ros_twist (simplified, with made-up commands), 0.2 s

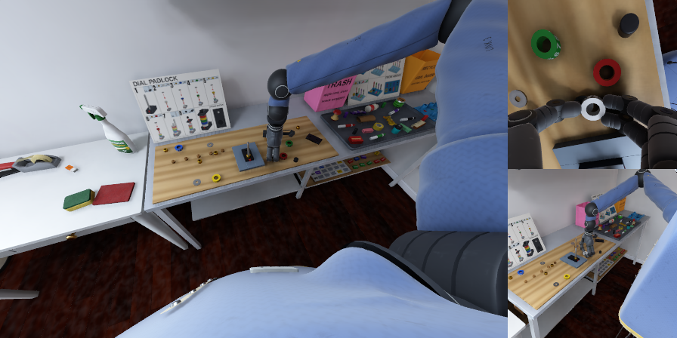R 675 -229 13, 10 -2 -99, -95 28 -11, 30, tips 0 -28 158, 15 25 159, -15 24 160. Base. Camera 129 -22 637, 60 -13 -79, -21 -98 0

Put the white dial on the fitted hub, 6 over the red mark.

twist: {linear: {x: -0.002, y: 0.001, z: 0.042}, angular: {x: 0.00, y: 0.01, z: -0.02}}
gripper: {position: 0.014}
thumb: {thumb_x: 0.000, thumb_y: 0.006, thumb_z: 0.001}
index: {index_x: 0.000, index_y: -0.011, index_z: 0.002}
middle: {middle_x: 0.000, middle_y: -0.007, middle_z: 0.001}
cmd_vel: {linear: {x: 0.000, y: 0.000}, angular: {z: 0.00}}
